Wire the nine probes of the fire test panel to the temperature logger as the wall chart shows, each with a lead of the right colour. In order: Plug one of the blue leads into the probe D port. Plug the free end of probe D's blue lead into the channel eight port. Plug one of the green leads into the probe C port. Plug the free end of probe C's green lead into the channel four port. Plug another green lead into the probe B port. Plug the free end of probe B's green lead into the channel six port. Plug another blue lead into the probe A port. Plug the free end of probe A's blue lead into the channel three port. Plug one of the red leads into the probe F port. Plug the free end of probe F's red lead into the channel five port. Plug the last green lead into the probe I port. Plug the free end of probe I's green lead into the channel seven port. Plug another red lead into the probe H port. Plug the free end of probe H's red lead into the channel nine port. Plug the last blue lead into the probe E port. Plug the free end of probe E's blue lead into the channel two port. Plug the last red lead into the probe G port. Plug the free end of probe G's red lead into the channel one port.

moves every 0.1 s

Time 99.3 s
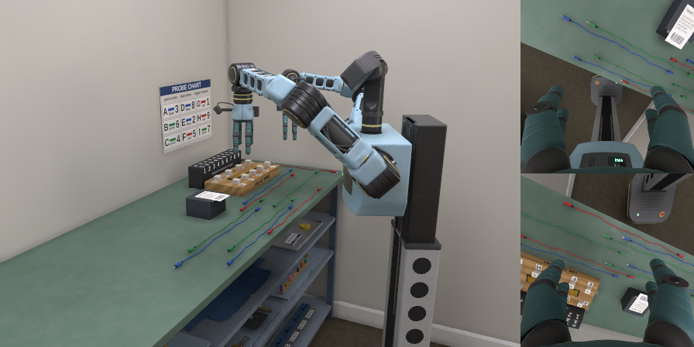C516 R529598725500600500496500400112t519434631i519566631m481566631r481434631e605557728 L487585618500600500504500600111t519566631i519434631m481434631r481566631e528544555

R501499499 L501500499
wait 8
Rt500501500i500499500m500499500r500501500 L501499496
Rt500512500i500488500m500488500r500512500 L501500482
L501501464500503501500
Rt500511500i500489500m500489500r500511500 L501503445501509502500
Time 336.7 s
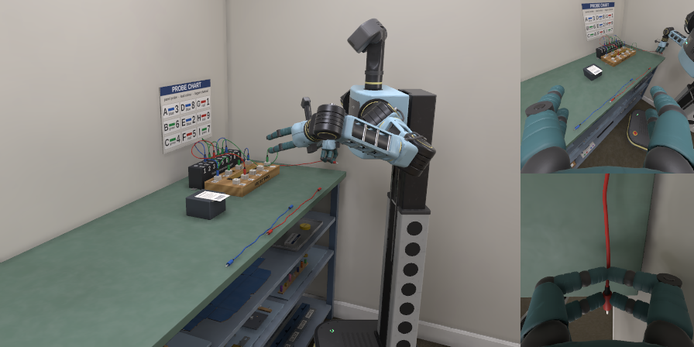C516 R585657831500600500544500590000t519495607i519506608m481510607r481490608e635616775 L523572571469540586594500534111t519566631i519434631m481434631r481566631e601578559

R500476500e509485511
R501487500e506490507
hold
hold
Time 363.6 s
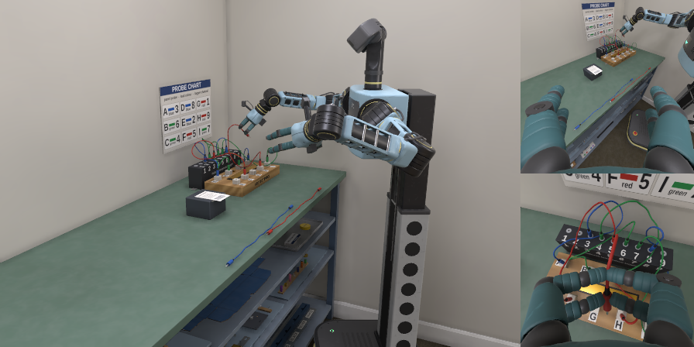C516 R476611802432572511516500599000t519494607i519505607m481510607r481490607e587581811 L523572571469540586594500534111t519566631i519434631m481434631r481566631e602578559

R470474565506501533500e518489504
R471478567507502536500e512515498
R474486570508504539500e507540491
R478497572509506540500e497556484
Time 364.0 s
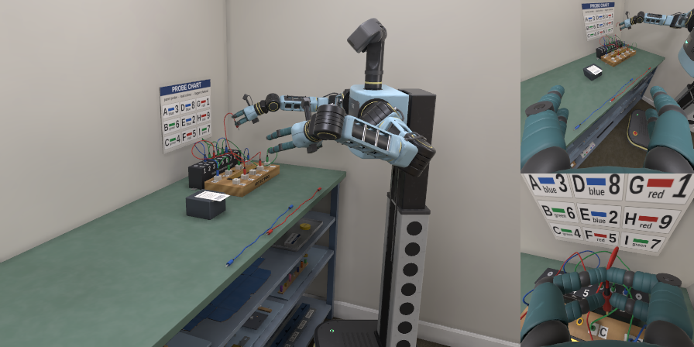C516 R464602824409538517518501598000t519494607i519505607m481510607r481490607e591582812 L523572571469540586594500534111t519566631i519434631m481434631r481566631e602578559

R481516568508508535500
R483534560507508528500
R486550543505506518500
R490556527504504511500
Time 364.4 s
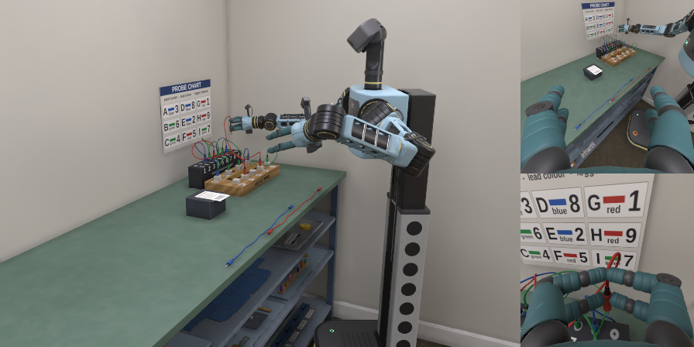C516 R459612844404508525525501597000t519494607i519505607m481510607r481490607e585597806 L523572572469541586594500534111t519566631i519434631m481434631r481566631e602578559

R495551513
R498542506
R500532502
R501524501
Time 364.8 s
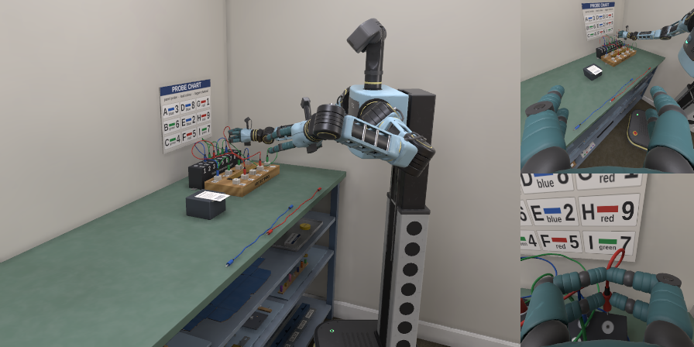C516 R457626847404505526527500596000t519494607i519505607m481510607r481490607e577602801 L523572571469541586594500534111t519566631i519434631m481434631r481566631e602578559

R501515500
hold
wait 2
R501500500
hold
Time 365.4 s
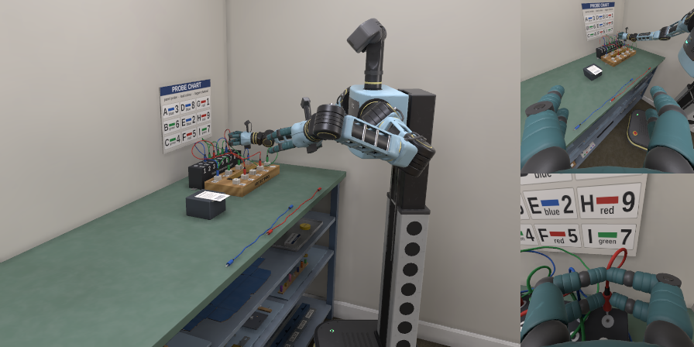C516 R457629847404505527527500596000t519494607i519505607m481510607r481490607e576603800 L523572571469541586594500534111t519566631i519434631m481434631r481566631e602578559

hold
hold
R502500500
R502502500
R502505500
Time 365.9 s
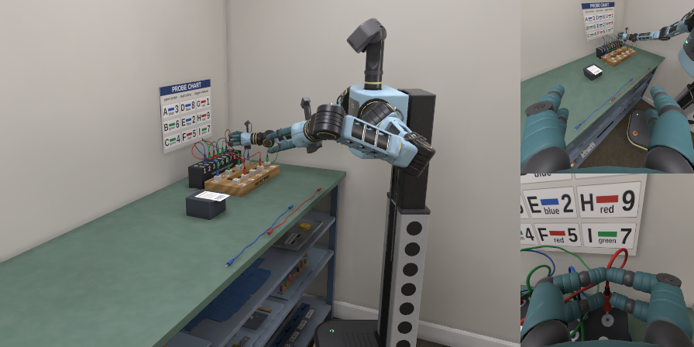C516 R457629847404505527527500596000t519494607i519505607m481510607r481490607e576603800 L523572571469541586594500534111t519566631i519434631m481434631r481566631e602578559

R502506500
R502506500
R502506500
R501506500
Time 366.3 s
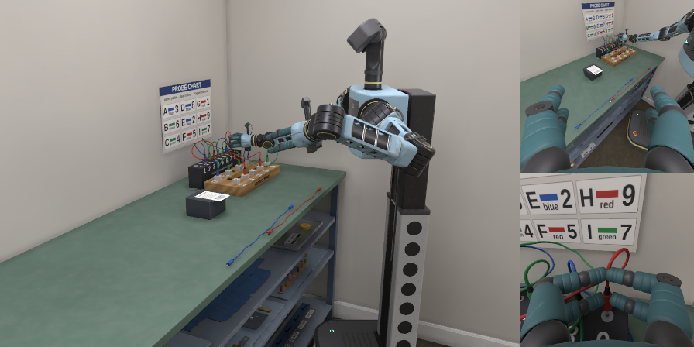C516 R458632847404505527527500596000t519494607i519505607m481510607r481490607e575603799 L523572571469541586594500534111t519566631i519434631m481434631r481566631e602578559

R501506500
R501506500
R501507499
R501508500
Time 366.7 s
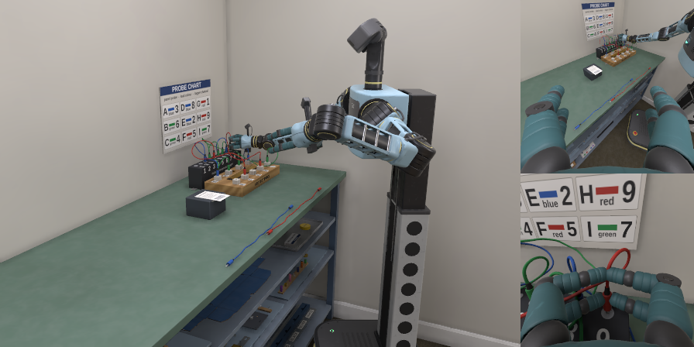C516 R458633847404505527527500596000t519494607i519505607m481510607r481490607e574604798 L523572571469540586594500534111t519566631i519434631m481434631r481566631e602578559

R501510500
R500510501
R501511501
R501511500
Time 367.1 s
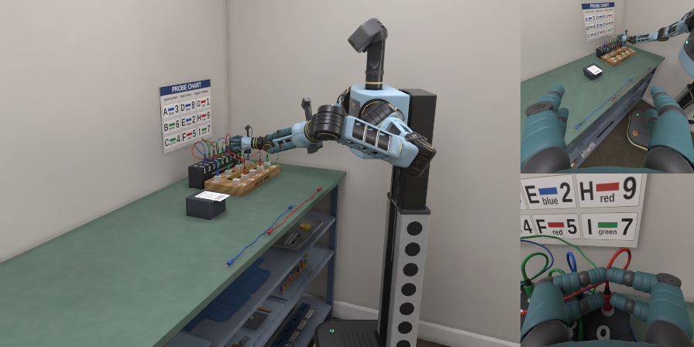C516 R458635847404504527527500596000t519494607i519505607m481510607r481490607e572604798 L523572571469540586594500534111t519566631i519434631m481434631r481566631e601578559

hold
R500509501
R500504501
R500501501
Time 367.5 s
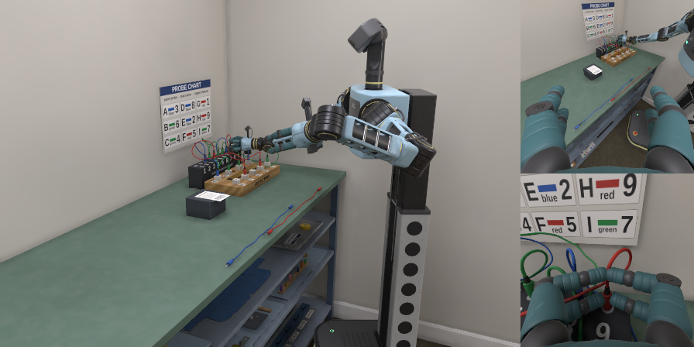C516 R458636847404505527527500596000t519494607i519505607m481510608r481490607e572604797 L523572571469540586594500534111t519566631i519434631m481434631r481566631e601578559

R500500501
R500499501
hold
R501499500
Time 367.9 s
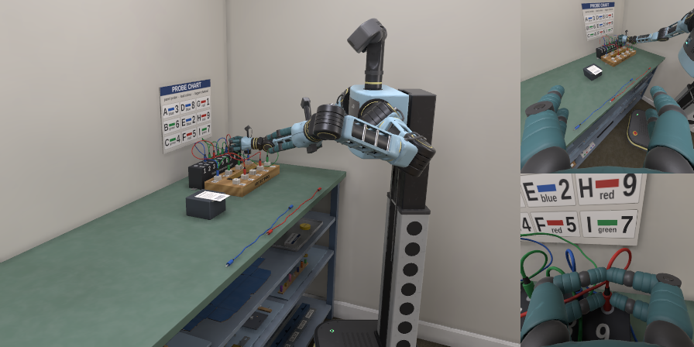C516 R458635847404505527527500596000t519494607i519505607m481510608r481490607e573604798 L523572571469540586594500534111t519566631i519434631m481434631r481566631e601578559

hold
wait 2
Ri500489490m500486489r500514489
Rt500501497i500496495m500493494r500507494
Rt500492501i500507501m500503500r500497500
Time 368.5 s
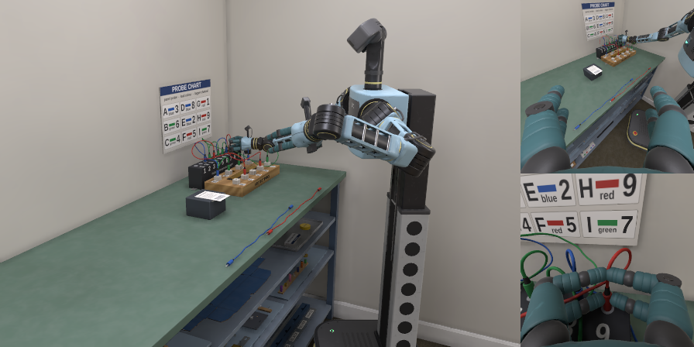C516 R458635847404505527527500596000t519494607i519505606m481511608r481489608e573604798 L523572571469541586594500534111t519566631i519434631m481434631r481566631e602578559

Rt500488502i500513502m500508501r500492501
Rt500488503i500514503m500509502r500491502
Ri500511502m500508502r500492502
Rt500497501i500504501m500503501r500496501
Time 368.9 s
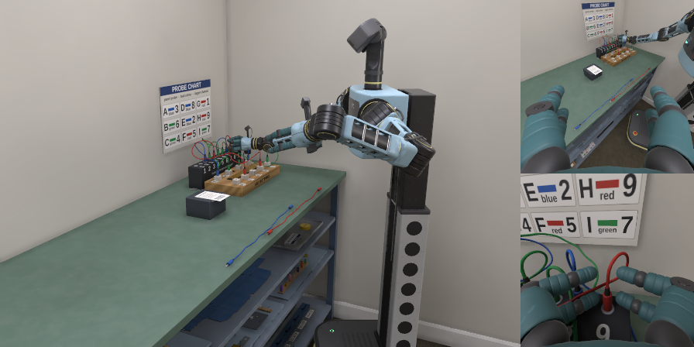C516 R458635847404505527527500596022t519481609i519519609m481519609r481481609e573604798 L523572571469541586594500534111t519566631i519434631m481434631r481566631e602578559

Rr500499500
R503499500r500501500
R509497498
R515494496
R521490494
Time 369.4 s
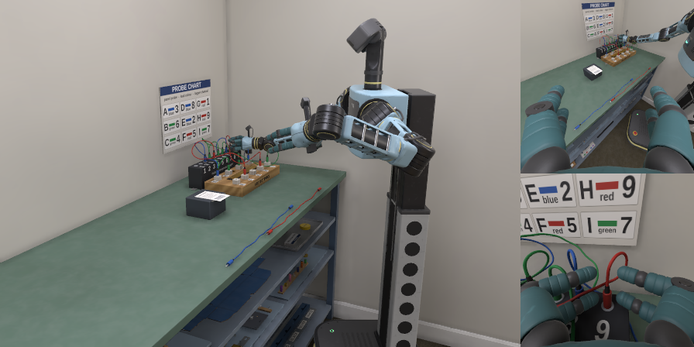C516 R459635846404505527527500596022t519481610i519519609m481519609r481481609e577605799 L523572571469541586594500534111t519566631i519434631m481434631r481566631e602578559

R526485493
R530479491
R530470490500499500500
R524459488
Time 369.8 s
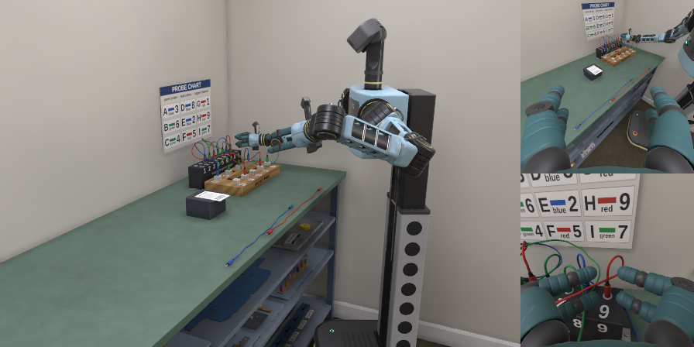C516 R469629844404506527527500596022t519481610i519519609m481519609r481482609e590607801 L523572571469540586594500534111t519566631i519434631m481434631r481566631e602578559

R514452481500497498500
R503454466498495495500
R497463449496491491500e512494504
R496476435494489488500e508493505
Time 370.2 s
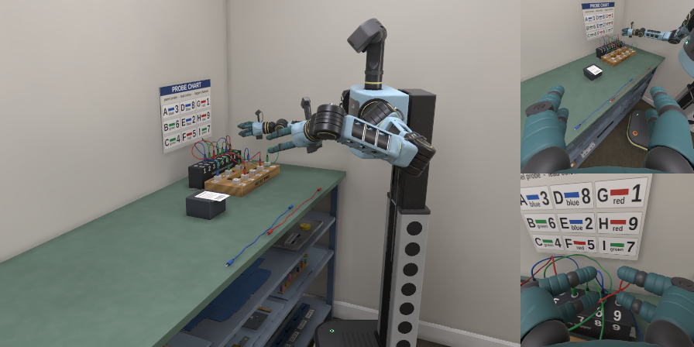C516 R471614834403511522522501597022t519481610i519519609m481519609r481482609e598607801 L523572571469541586594500534111t519566631i519434631m481434631r481566631e602578559

R498487427494487486500e506490507
R502498423494486485500e503490506
R505506422494485484500e501489507
R509511423495485484500e499488507
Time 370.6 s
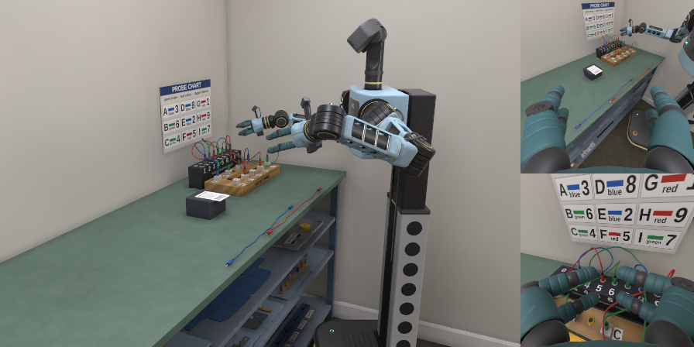C516 R472612808404529507508504600022t519481610i519519609m481519609r481482609e600605802 L523572571469541586594500534111t519566631i519434631m481434631r481566631e602578559

R512513424495485484500e497487508
R515514424496484484500e495486508
R518515425496484484500e493486508
R522515426497483484500e491487508
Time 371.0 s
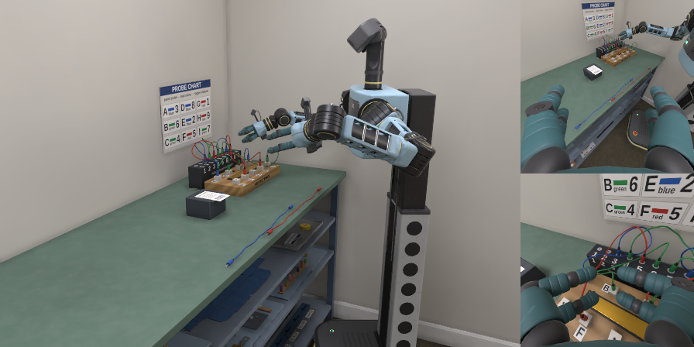C516 R476617783411545490493508599022t519481610i519519609m481519609r481482609e599601804 L523572571469541586594500534111t519566631i519434631m481434631r481566631e602578559

R525514427497483484500e488488507
R527513428498482485500e485488507
R530512429498482485500
R532512430499481485500
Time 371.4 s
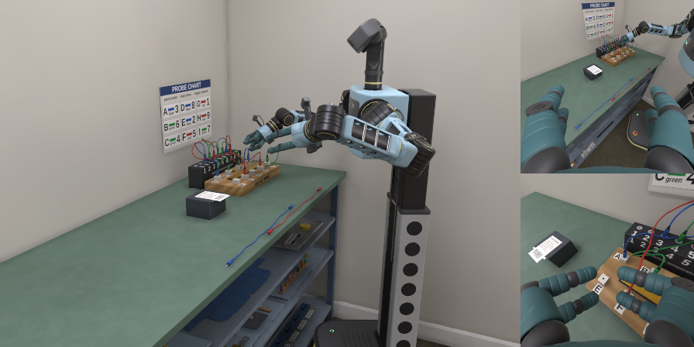C516 R485622758424559473476513596022t519481610i519519609m481519609r481482609e595598806 L523572571469541586594500534111t519566631i519434631m481434631r481566631e602578559

R534510431500480485500
R536510432502478485500
R538510433504477485500
R539511433506475485500
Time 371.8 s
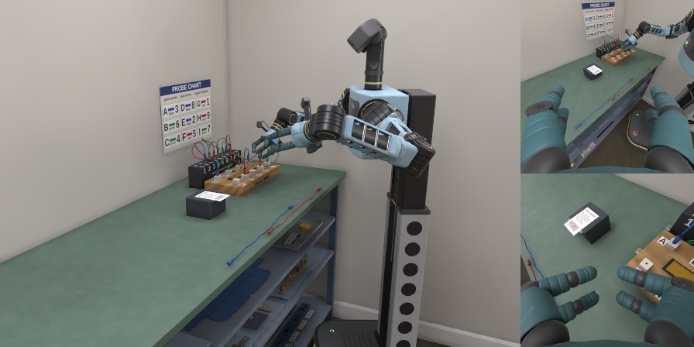C516 R497626734443572459456516589022t519481610i519519609m481519609r481482609e587601804 L523572571469541586594500534111t519566631i519434631m481434631r481566631e601578559

R539514434509474484500
R540519436514472484500
R541527442520470484500
R543537451526468484500
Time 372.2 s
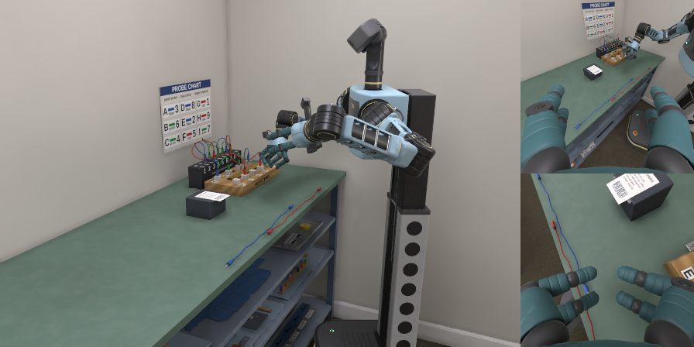C516 R511632713470586458434514574022t519481610i519519609m481519609r481482609e572609794 L523572571469541586594500534111t519566631i519434631m481434631r481566631e602578559

R545545464531469484500
R546547479533470486500
R543544491531474490500
R533536499524480493500
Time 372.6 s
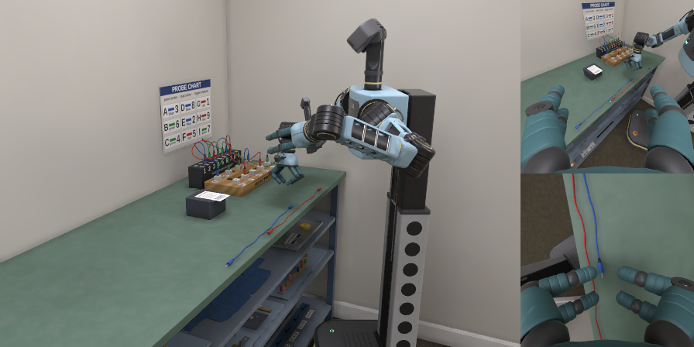C516 R527648704496599486413503550022t519481610i519519609m481519609r481482609e560614779 L523572571469541586594500534111t519566631i519434631m481434631r481566631e602578559

R522526502516488496500
R512514503508494498500
hold
hold
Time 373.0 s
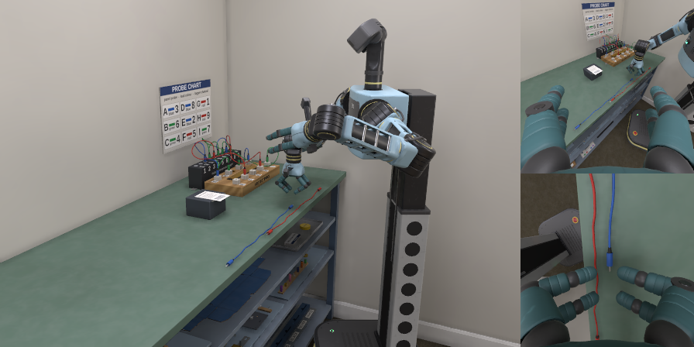C516 R532655705500600500408500540022t519481610i519519609m481519609r481482609e558615775 L523572571469540586594500534111t519566631i519434631m481434631r481566631e602578559

hold
R498506497t500504500i500496500m500496500r500504500
R495512492t500506500i500495500m500495500r500505500
R491521486i500495500m500495500r500505500
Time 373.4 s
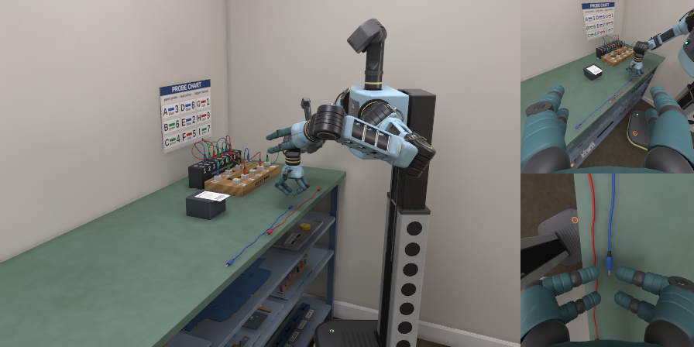C516 R531657703500600500408500540015t519485610i519516609m481516609r481485609e558616774 L523572571469540586594500534111t519566631i519434631m481434631r481566631e602578559

R489526483t500501500i500499500m500499500r500501500
R491529486t500503498i500495498m500495498r500504498
R494527490t500501500i500499500m500499500r500501500
R498522495t500503498i500496498m500496498r500504498
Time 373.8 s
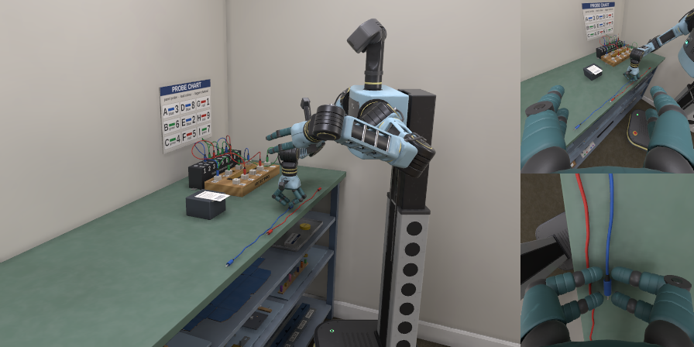C516 R528667698500600501408500540009t519488609i519512609m481513609r481488608e557618769 L523572571469541586594500534111t519566631i519434631m481434631r481566631e602578559

R500517499t500505497i500494496m500494496r500506496
R500514500t500500501i500499501m500499501r500500501
R500512501
R501508500t500498502
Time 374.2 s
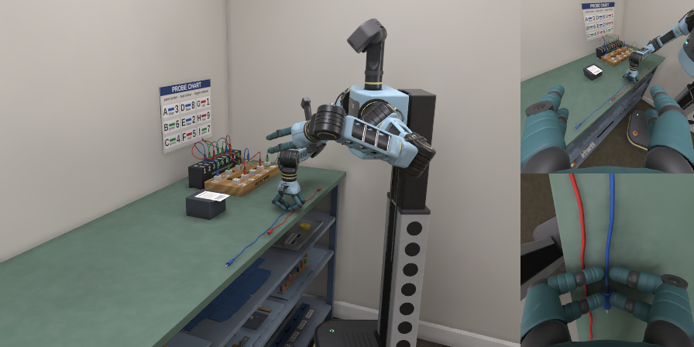C516 R528671698500600500408500540006t519489609i519510609m481510608r481489607e558619768 L523572571469540586594500534111t519566631i519434631m481434631r481566631e602578559

Ri500502501m500502502
Rm500502502r500499502
R501503501r500499502
Rt500499501
hold
Rt500504501i500496501m500501501r500499501
R501504501
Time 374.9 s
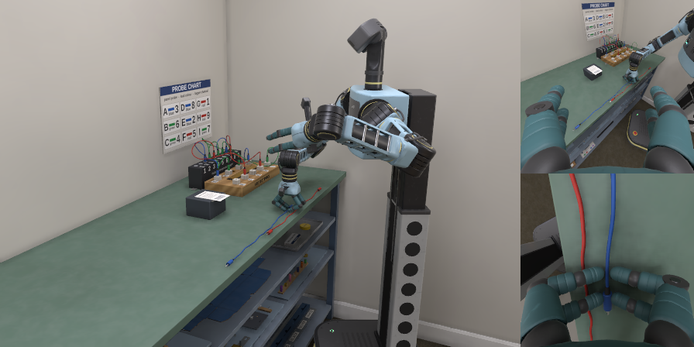C516 R528672698500600500408500540006t519489609i519511609m481512609r481488609e558619768 L523572571469540586594500534111t519566631i519434631m481434631r481566631e602578559

Rt500505500i500495500
Rt500505500i500495500
hold
Rt499500500i500499500m500499500r500501500
Rt500504497i500493495m500493496r500507496
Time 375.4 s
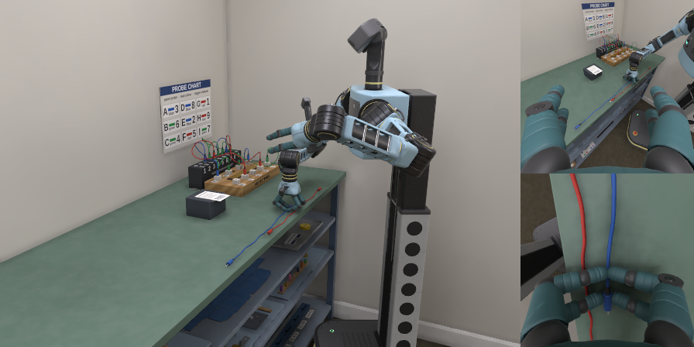C516 R528672698499600500408500540000t519494609i519508609m481513609r481488609e558619768 L523572571469540586594500534111t519566631i519434631m481434631r481566631e602578559

Rt500508494i500487490m500487491r500513491
R501499501t500510492i500484486m500484487r500516487
R501492502m500485488r500515488
R500485503499501499500i500485487
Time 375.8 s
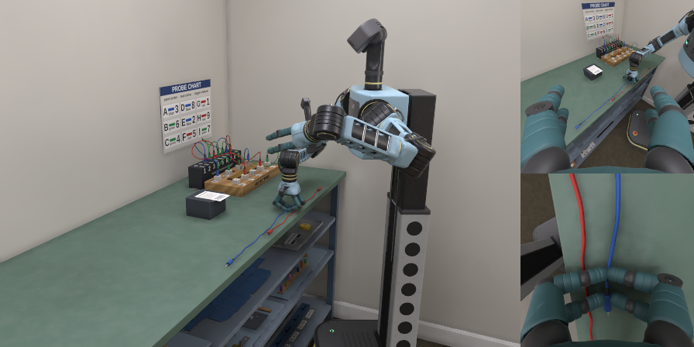C516 R528671698500600500408500540000t518494608i519506608m481510607r481490607e558619768 L523572571469540586594500534111t519566631i519434631m481434631r481566631e602578559

R499479505498502499500e496493506
R495478513494507499500
R488477524488515499500
R479474539484520500500
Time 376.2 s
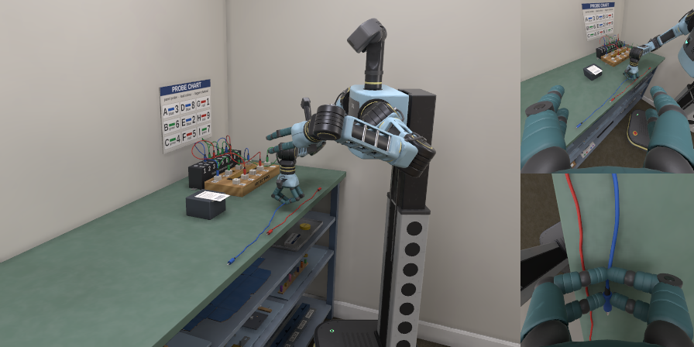C516 R526664701501600494412503547000t518494608i519506608m481510607r481490607e559617773 L523572571469540586594500534111t519566631i519434631m481434631r481566631e602578559

R473471552483521501500
R470467561486518503500
R471463565490513505500
R474459565494508506500
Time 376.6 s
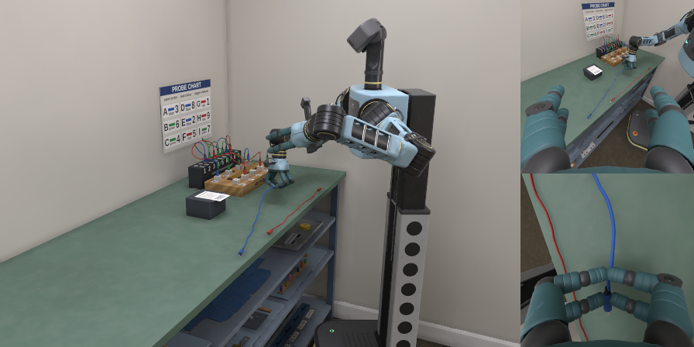C516 R516654719495597477423511563000t518494608i519506608m481510607r481490607e568610790 L523572571469540586594500534111t519566631i519434631m481434631r481566631e602578559

R477456564497504508500
R481455561498502509500
R484455558499500510500
R488464549500499509500
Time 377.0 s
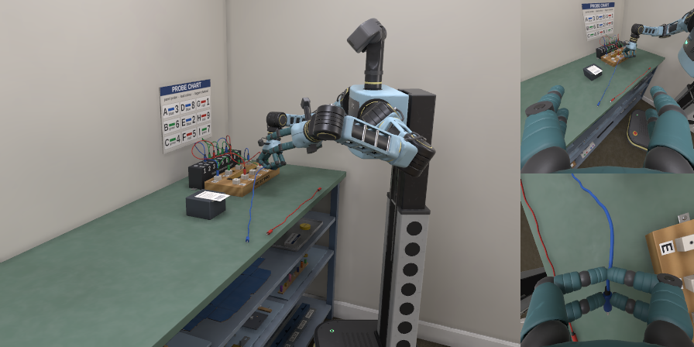C516 R509639739485595474425506566000t518494608i519506608m481510607r481490607e575597803 L523572571469540586594500534111t519566631i519434631m481434631r481566631e602578559

R492480536500499508500e517471518
R495494523e512481511
hold
R500500505501500501500
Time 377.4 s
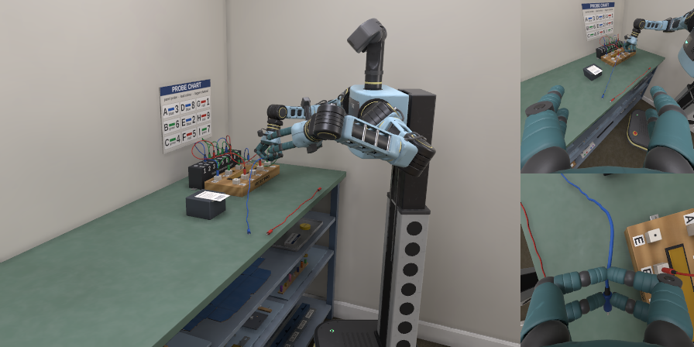C516 R506634749479594473424501565000t518494608i519506608m481510607r481490607e580589808 L523572571469540586594500534111t519566631i519434631m481434631r481566631e602578559

hold
hold
hold
R501494500
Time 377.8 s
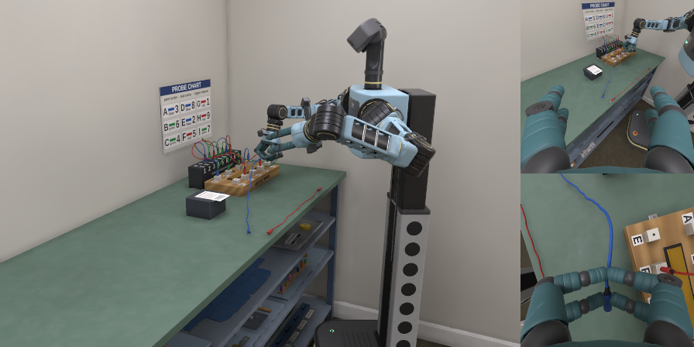C516 R506634749478594474424500565000t518495608i519506608m481510607r481490607e580589808 L523572571469540586594500534111t519566631i519434631m481434631r481566631e602578559

R501487500
R500479500
R499473500
R493463498499502500500
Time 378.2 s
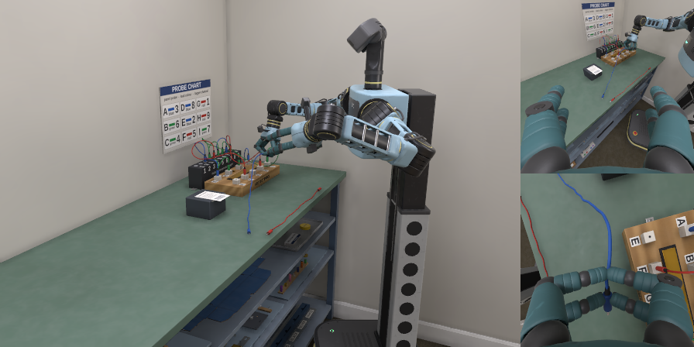C516 R506628749478594474424500565000t518495608i519506608m481510607r481490607e579588808 L523572571469540586594500534111t519566631i519434631m481434631r481566631e602578559

R486454495498505501500
R473448492494511505500
R461448490491517511500
R451455490486523517500
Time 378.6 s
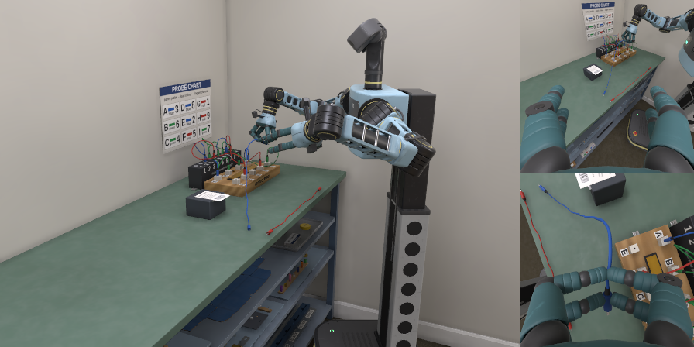C516 R498612746471592472431500573000t518495608i519506608m481510607r481490607e571589805 L523572571469541586594500534111t519566631i519434631m481434631r481566631e602578559

R446464491484527523500
R448476495482528530500
R454487499482527534500
R466497502484522536500
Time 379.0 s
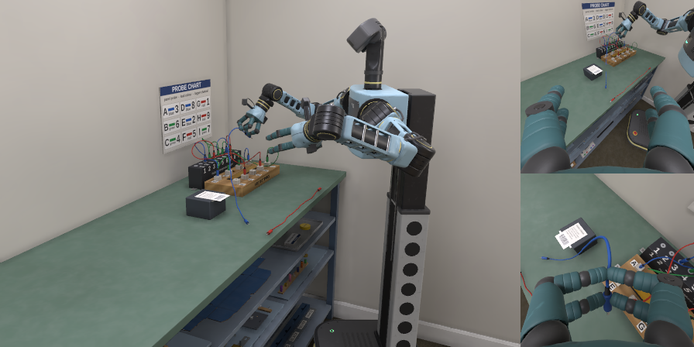C516 R479602744438572470457500590000t518495608i519506608m481510607r481490607e569593802 L523572571469540586594500534111t519566631i519434631m481434631r481566631e602578559

R477504504487517535500
R486510505490513533500
R492515505492510530500
R496520506493508528500
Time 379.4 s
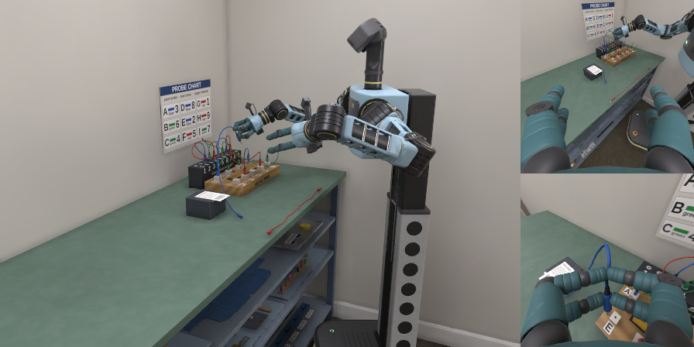C516 R471604745412540476474501597000t518495608i519506608m481510607r481490607e580602801 L523572571469540586594500534111t519566631i519434631m481434631r481566631e602578559

R498525507494507526500
R500533509496508523500
R500543510497509520500
R501554511499509514500
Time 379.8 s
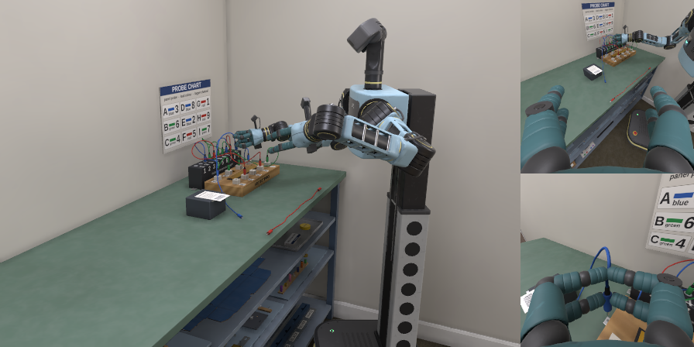C516 R469612748402513482482501598000t518495608i519506608m481510607r481490607e591619790 L523572571469541586594500534111t519566631i519434631m481434631r481566631e602578559

R501560509500509509500
R502556507500507505500t500509493
R503547504500506502500
R503535502
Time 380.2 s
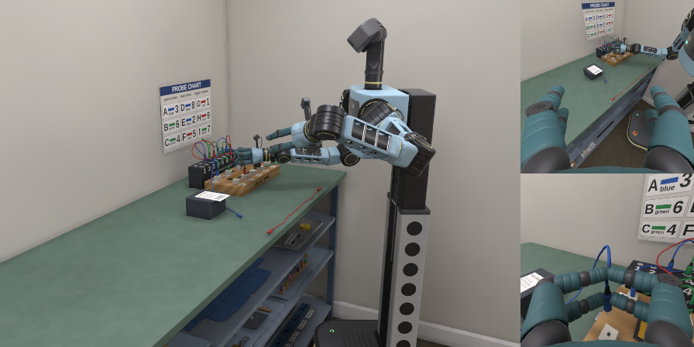C516 R469631751401505491491501600000t518495608i519506608m481510607r481490607e599631771 L523572571469541586594500534111t519566631i519434631m481434631r481566631e602578559

R502525501
R502515501
hold
hold
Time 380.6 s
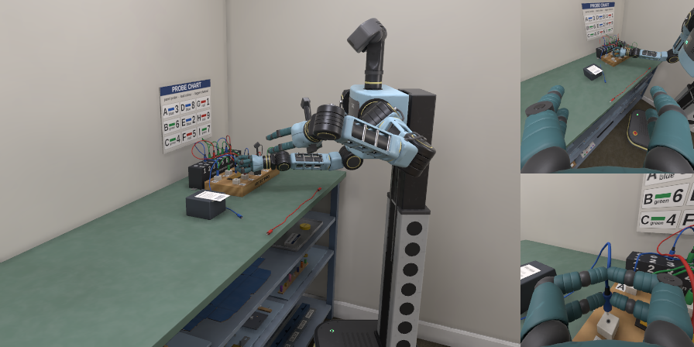C516 R469637751400505492492500600000t518495608i519506608m481510607r481490607e600632765 L523572571469540586594500534111t519566631i519434631m481434631r481566631e602578559

R501500501
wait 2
R501501501
R501503501
R500505501
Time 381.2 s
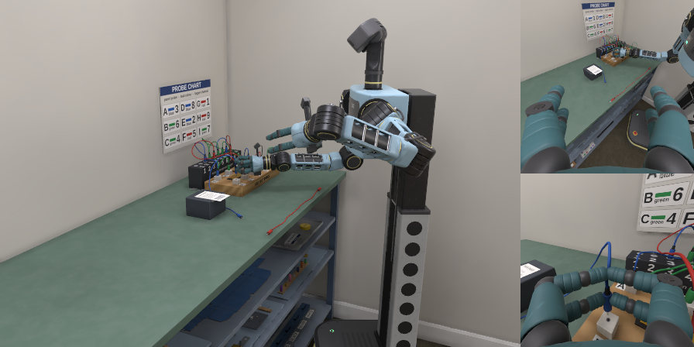C516 R469638751400505492492500600000t518495608i519506608m481510607r481490607e600632765 L523572571469540586594500534111t519566631i519434631m481434631r481566631e602578559

R500506501
R500507501
R501507501
R501507501
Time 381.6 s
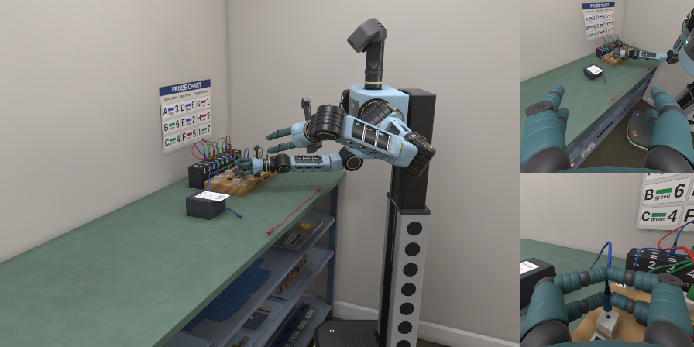C516 R469640751400505492492500600000t518495608i519506608m481510607r481490607e600633764 L523572571469540586594500534111t519566631i519434631m481434631r481566631e602578559

R501507501
R501507501
R501507501
R501508501
